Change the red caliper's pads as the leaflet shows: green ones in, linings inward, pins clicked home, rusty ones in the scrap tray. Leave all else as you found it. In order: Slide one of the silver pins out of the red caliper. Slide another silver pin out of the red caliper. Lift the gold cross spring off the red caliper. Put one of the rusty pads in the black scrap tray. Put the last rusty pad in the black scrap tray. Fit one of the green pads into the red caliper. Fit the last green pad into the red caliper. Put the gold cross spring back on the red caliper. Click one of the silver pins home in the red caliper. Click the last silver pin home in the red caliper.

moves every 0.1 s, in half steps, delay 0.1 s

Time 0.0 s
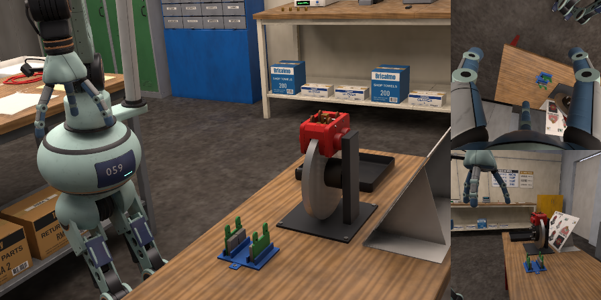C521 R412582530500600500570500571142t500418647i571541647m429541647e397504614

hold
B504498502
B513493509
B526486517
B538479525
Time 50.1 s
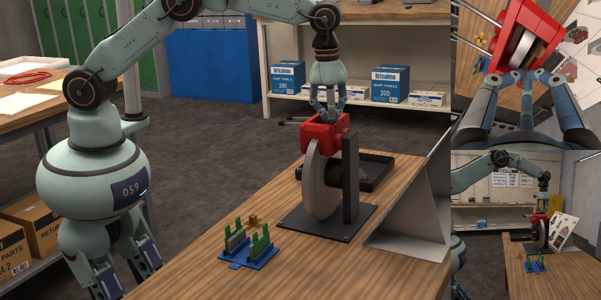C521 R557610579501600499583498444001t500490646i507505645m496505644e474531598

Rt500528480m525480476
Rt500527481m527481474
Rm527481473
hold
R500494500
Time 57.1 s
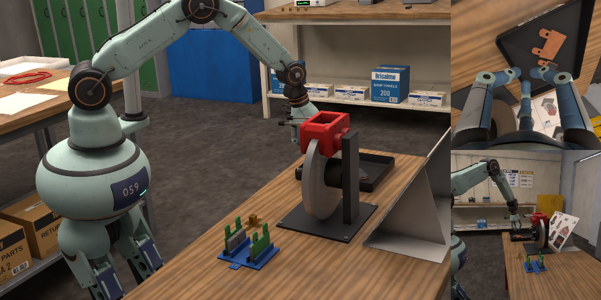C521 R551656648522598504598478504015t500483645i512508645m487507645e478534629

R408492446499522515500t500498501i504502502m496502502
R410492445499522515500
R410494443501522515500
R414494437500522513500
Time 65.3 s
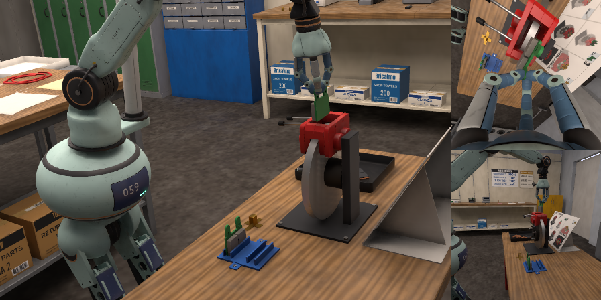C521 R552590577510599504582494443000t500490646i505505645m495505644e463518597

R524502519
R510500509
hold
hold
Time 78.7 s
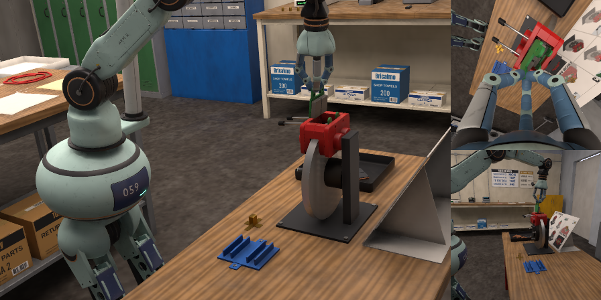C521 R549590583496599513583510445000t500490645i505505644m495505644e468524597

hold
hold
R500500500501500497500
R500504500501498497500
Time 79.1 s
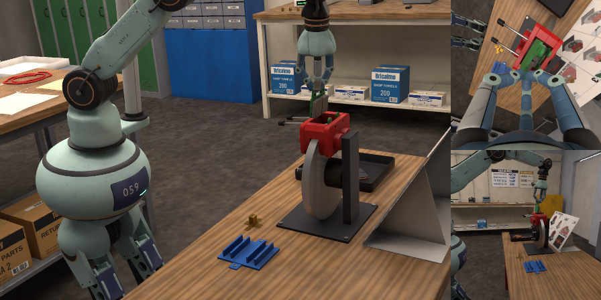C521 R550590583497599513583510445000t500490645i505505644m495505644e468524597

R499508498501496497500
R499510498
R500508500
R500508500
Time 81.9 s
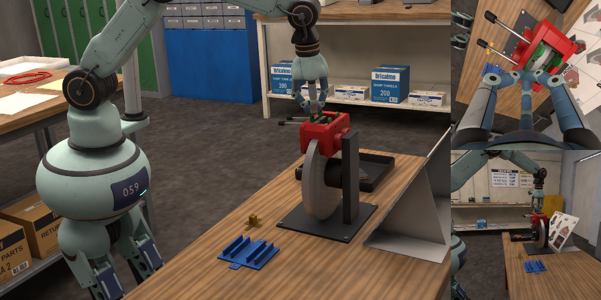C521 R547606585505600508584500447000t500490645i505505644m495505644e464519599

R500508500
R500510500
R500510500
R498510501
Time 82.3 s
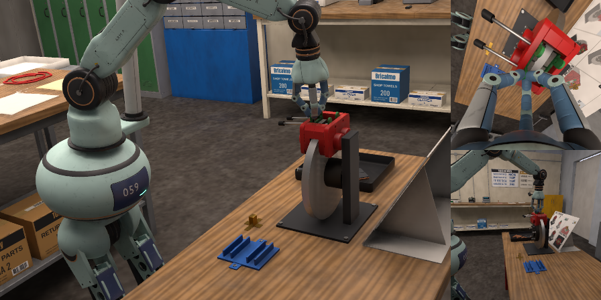C521 R548608585505600508584500446000t500490645i505505644m495505644e464519599

R498506501
R500504500
R499502498t500514492i484490488m516490488
Rt500500501i499500500m501500500
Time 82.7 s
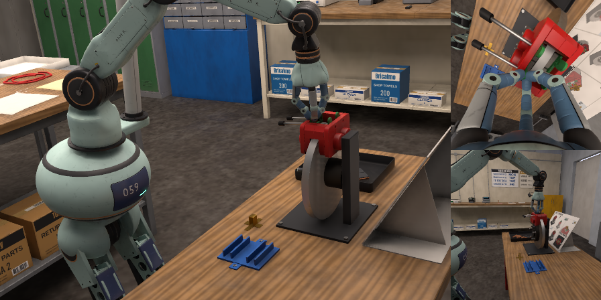C521 R547610585505600508584500447000t500490645i505505644m495505644e464520599

R500498500t500498500i502501500m498501500
Rt500496500i503501500m497501500
Rt500493500i506502500m494502500
Rt500493500i507503501m493503501
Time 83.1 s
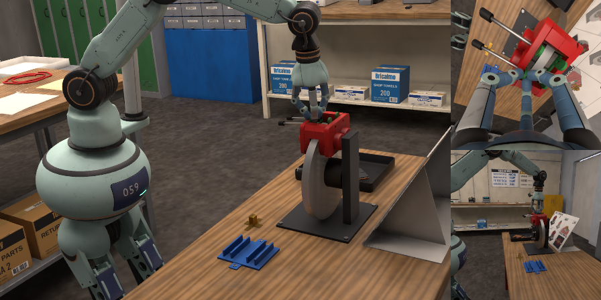C521 R547609585505600508584500446009t500485646i508507645m491507645e464520599

Rt500496500i507502501m493503501
Rt500499500m495502501
Ri503501501
R500490500t500500501
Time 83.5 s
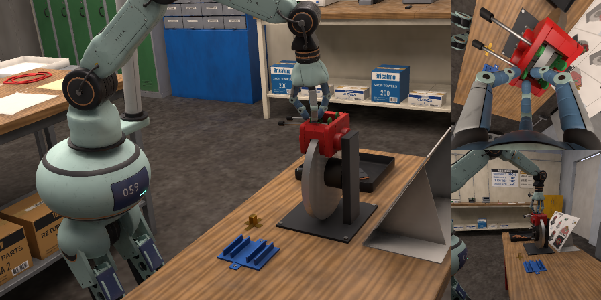C521 R547609585505600508584500447020t500481646i515509646m485510646e464520599

R500476500m499500501
R490464495500502500500i501500500
R469462485499510503500
R446470475497518503500t500498500i503501500m498501500
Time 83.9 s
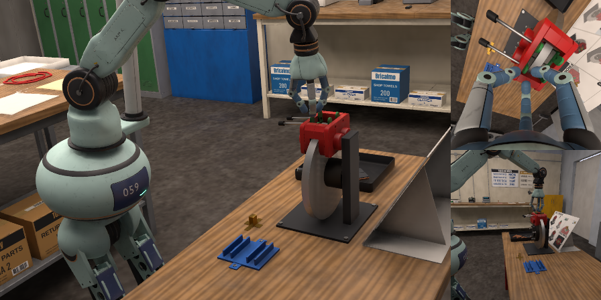C521 R544603583505600508583500444022t500481647i516509647m484510647e461516599

R424486466495526504500
R409500458494532506500m498501500
R404512458494534506500
R412532468494532506500
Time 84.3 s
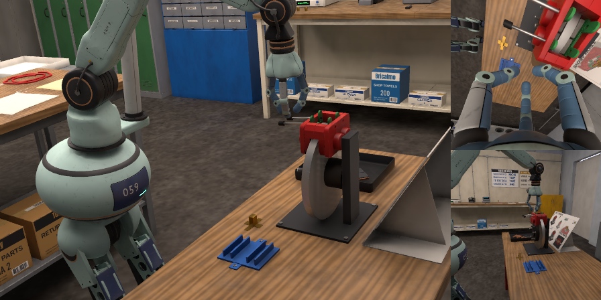C521 R526602575503600503568500427026t500479647i519511647m482511647e448507598

R423556481496526506500
R441578496497520503500
R458592508499514503500
R472600516499510503500
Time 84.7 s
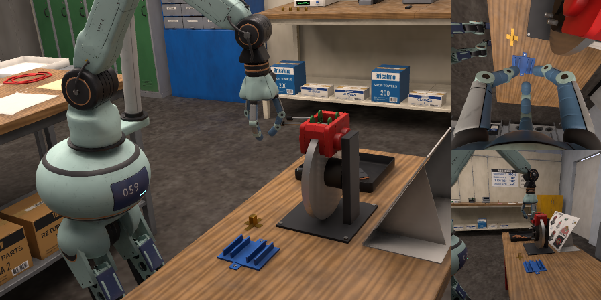C521 R512618573501600500555500417027t500479647i519511647m482511647e446505597

R477604519498510501500
R478602521500508500500
R478600521500508500500
R480600520500508500500
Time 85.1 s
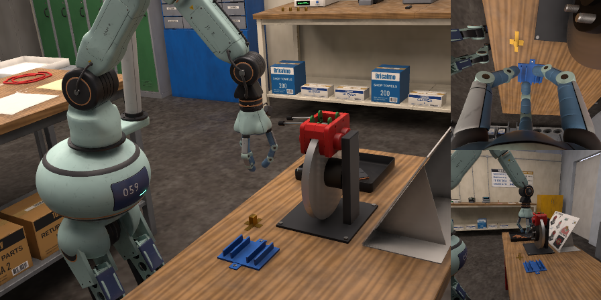C521 R507641577500600500549500413027t500479647i519511647m482511647e455512595

R480602522500508500500
R480594520499506498500
R483580517499506498500
R486560514
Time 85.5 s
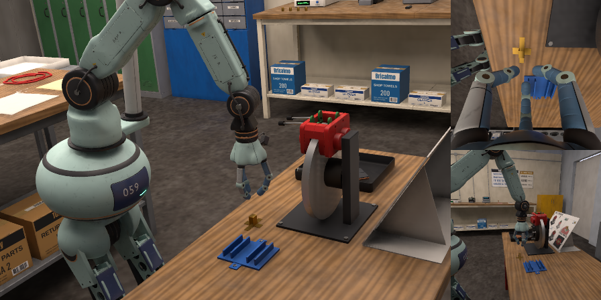C521 R503662581500600500545500410027t500479647i519511647m482511647e465522592

R492540507500502500500
R495522504
hold
hold
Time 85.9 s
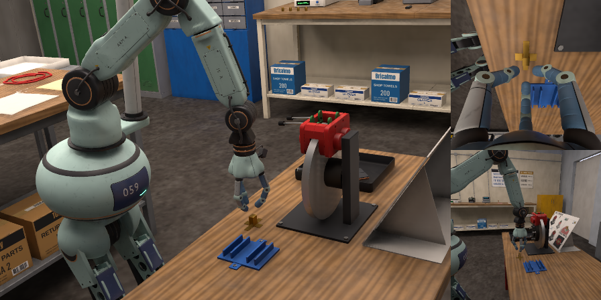C521 R502668583500600500544500410027t500479647i519511647m482511647e468526592

hold
R500514500500502500500
R498528501500504500500
R498534501500504500500
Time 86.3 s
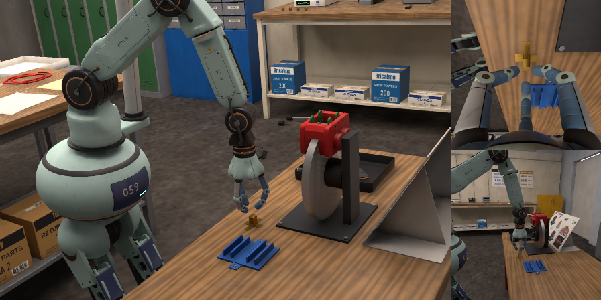C521 R501671583500600500542500409027t500479647i519511647m482511647e469528591

R500532500
R499526498
R499520498
R498518501
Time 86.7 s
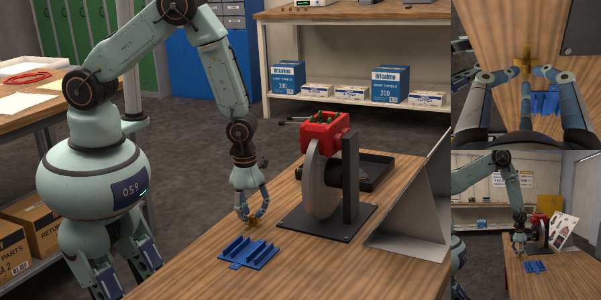C521 R501677583500600500542500409027t500479647i519511647m482511647e473533590

R500516500
R500510500
hold
hold
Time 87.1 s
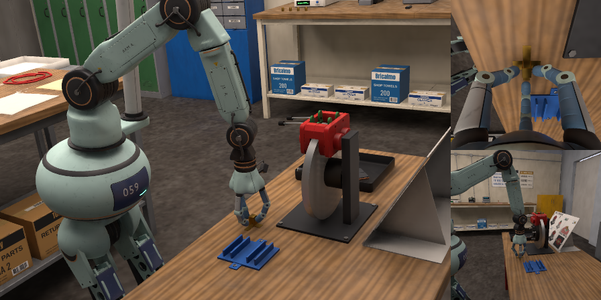C521 R501679583500600500542500409027t500479647i519511647m482511647e474535590

R500500500500502500500t500506500i495498500m504497500
hold
Rt500506500i495497500m505497500
Rt500502499i498499499m502499499
Rt500504498i495496497m505497497
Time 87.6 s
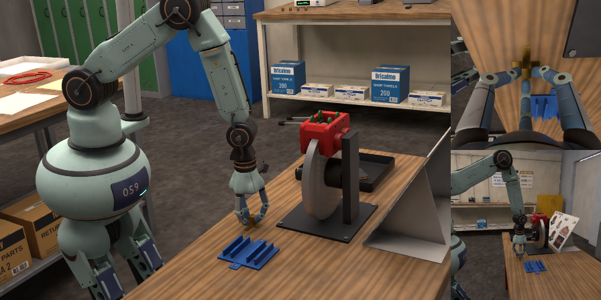C521 R501679583500600500541500409017t500484647i515509647m486508647e474535590

Rt500505497i493495496m506497497
R500498500t500506497
R501488502
R501478502t500505498i495494497
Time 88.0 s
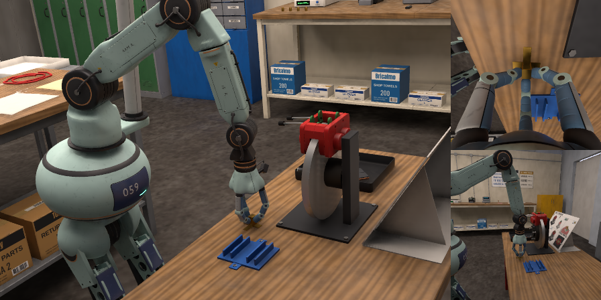C521 R501679583500600500541500409012t500485646i513510646m491505644e473534590

R500470500
R499466498
R500472500
R500480500
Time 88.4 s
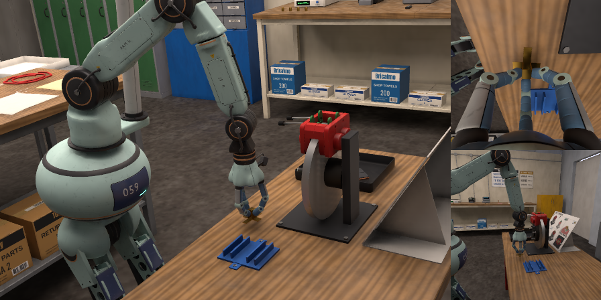C521 R501672583500600500541500409011t500486646i513510646m492505644e470529591

R500490500
hold
hold
R501484497
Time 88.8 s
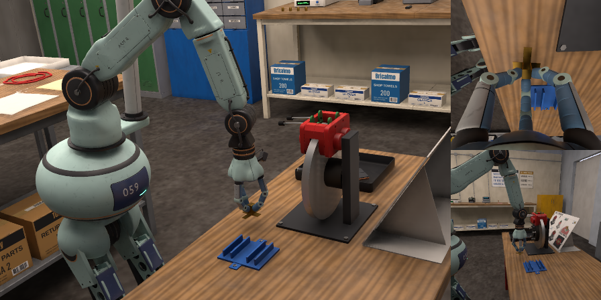C521 R501670583500600500541500409011t500486646i513510646m492505644e469528591

R504466494
R507446489i496493497
R510428486500498500500
R512412485
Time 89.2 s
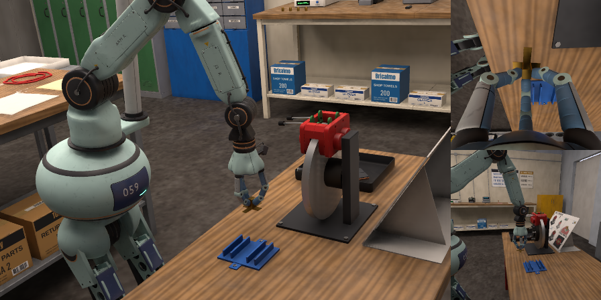C521 R502661581500600500541500409011t500486646i513509646m492505644e463520593

R513404483
R515400482
R513400483
R512402481500498500500
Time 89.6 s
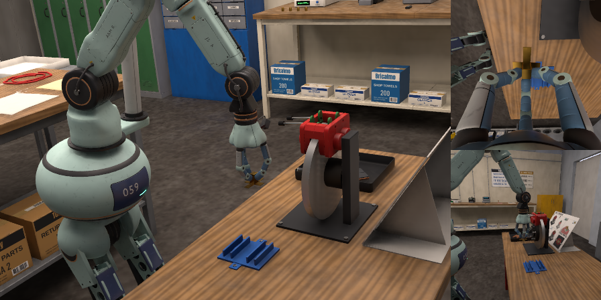C521 R505639577500600500542500409011t500485646i514509646m492505644e451509596

R512402481
R515400482
R517400483
R525404487501498502500
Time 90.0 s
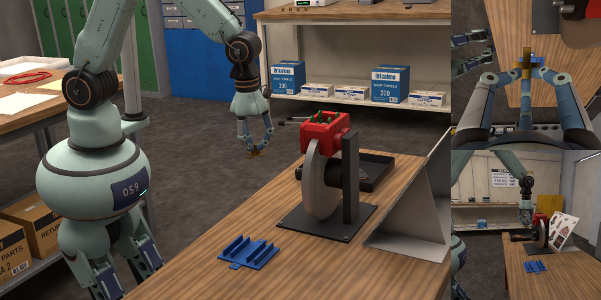C521 R508617573501600500543499409011t500485646i514509646m492505644e441503599

R540412492
R561430506
R581452518
R593480528
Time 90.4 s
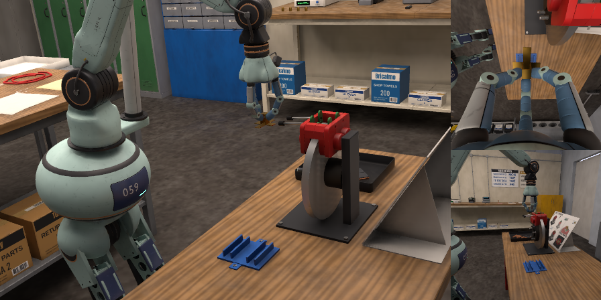C521 R518599573500600500543500410011t500485646i514509646m492505644e445504599

R598498535
R596508536
R591512535
R581512531
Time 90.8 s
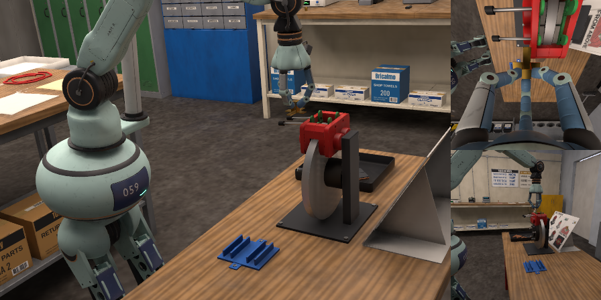C521 R539598580499600500543500410011t500485646i514509646m492505644e460515600

R566508525
R547506519i496492497
R527504511
R510502505
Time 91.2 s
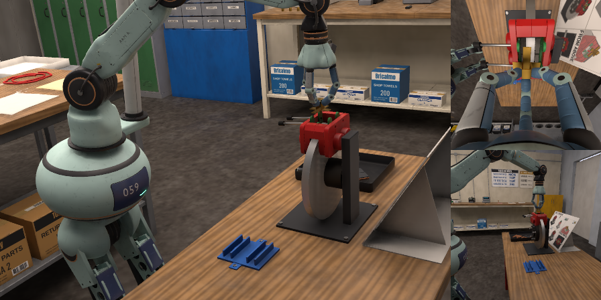C521 R552600585499600500543500410011t500485646i514509646m492505644e469524601

R503500501
hold
hold
R502502499
R501506497
